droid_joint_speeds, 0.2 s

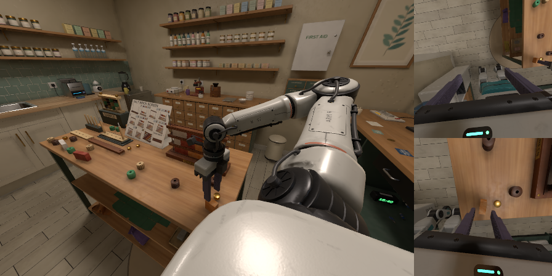R joints 38 113 -46 137 -82 73 43, 255 -405 103, 0 0 -100, -22 -98 0, 47. L joints 162 10 -126 68 -21 108 -135, 363 85 492, 0 0 -100, 0 -100 0, 128. Torso joints 389. Base. Head -63 29. Camera 111 -81 525, 40 -78 -48, -89 -45 0

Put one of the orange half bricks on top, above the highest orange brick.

[-0.09, -0.06, -0.12, 0.01, -0.17, -0.13, 0.06, 0.63, 0.00, 0.00, 0.00, 0.00, 0.00, 0.00, 0.00, 0.00, 0.000, 0.000, 0.000, 0.00, 0.00, 0.00]
